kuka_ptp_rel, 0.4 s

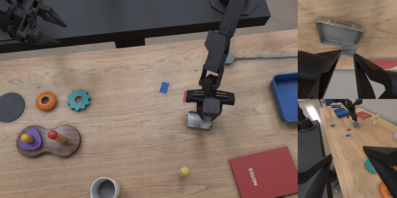R joints 32 -22 134 64 35 89, 306 -193 240, 29 79 -54, 96 -26 13, 66. L joints 27 31 90 -26 31 30, 585 258 62, 54 -2 -84, 23 97 12, 27. Camera 788 54 894, -34 1 -94, 11 99 -3

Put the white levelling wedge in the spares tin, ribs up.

L: PTP_REL {A1 0.21, A2 0.47, A3 0.38, A4 -1.18, A5 -0.67, A6 1.23}
L: GRIP(16.8)
